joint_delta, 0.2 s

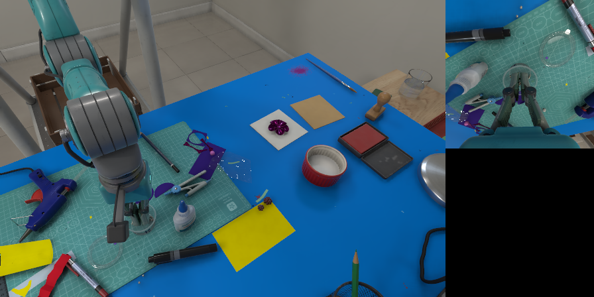R joints 2 31 83 -1 -111 21, 953 -25 35, 5 -3 -100, -39 -92 1, 2. Camera 1226 -34 510, -53 37 -76, 55 84 3

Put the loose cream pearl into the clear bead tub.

R500497497500508500498
